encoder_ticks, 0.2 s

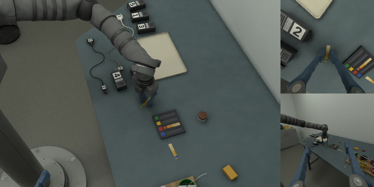R joints -11 36 28 125 -88 83 -87, 413 -258 267, 43 90 -7, 89 -42 17, 124. L joints 69 33 -82 80 -142 102 71, 601 202 14, 4 5 -100, 82 -58 0, 16. Camera 646 -488 1113, -6 55 -83, 99 11 0
1923,2452,2363,3465,1048,2990,1057,124,2837,2418,1118,2963,430,3212,2854,16

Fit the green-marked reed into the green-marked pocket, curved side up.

1924,2452,2363,3464,1048,2990,1057,124,2833,2417,1118,2960,429,3207,2855,8
